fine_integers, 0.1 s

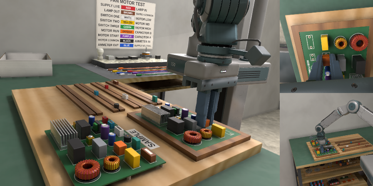R 466 473 50, 0 -1 -100, 99 14 0, 13. Camera 784 785 216, -45 -86 -26, -89 45 6
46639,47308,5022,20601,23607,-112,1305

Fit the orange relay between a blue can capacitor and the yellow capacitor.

46639,47340,4599,20598,23603,-102,44
